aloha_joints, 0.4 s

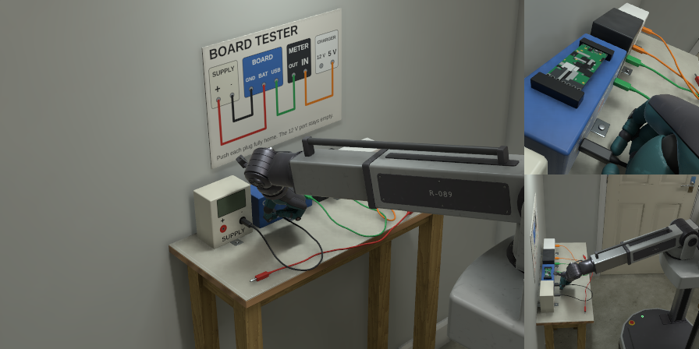R joints -12 79 161 -36 -76 122, 732 36 32, 32 7 -95, -9 -99 -11, 0, tips 17 35 103, 19 61 104, 6 35 84, -9 29 74, -18 31 65. Torso joints 699. Base. Camera -550 1185 1041, 67 -58 -46, -67 -74 -4
[-0.211, 1.382, 0.161, -0.621, -1.334, 2.129, 0.00, 0.017, 0.035, 0.103, 0.019, 0.061, 0.104, 0.006, 0.035, 0.084, -0.009, 0.029, 0.074, -0.018, 0.031, 0.065, 0.699, 0.000, 0.000, 0.000]

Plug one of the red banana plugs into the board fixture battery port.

[-0.210, 1.382, 0.157, -0.620, -1.336, 2.126, 0.03, 0.018, 0.033, 0.104, 0.018, 0.064, 0.105, 0.006, 0.036, 0.086, -0.009, 0.030, 0.077, -0.018, 0.032, 0.068, 0.699, 0.000, 0.000, 0.000]
